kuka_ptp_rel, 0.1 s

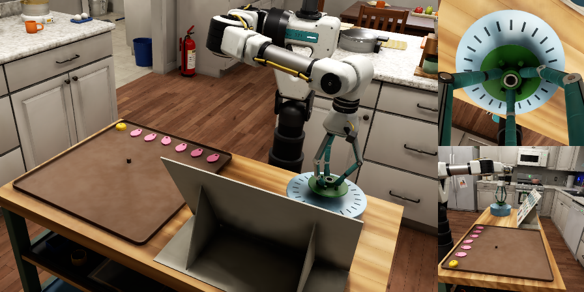R joints 101 -7 -96 66 -80 87 -13, 496 224 123, 2 0 -100, -9 -100 -1, 28, tips 0 -21 198, 18 10 199, -17 9 199. Torso joints 345. Base. Camera 1444 299 728, -80 -33 -50, -41 91 5

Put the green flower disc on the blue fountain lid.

PTP_REL {A1 -0.09, A2 -0.04, A3 -0.06, A4 0.01, A5 -0.06, A6 -0.09, A7 0.04}
GRIP(12.6)
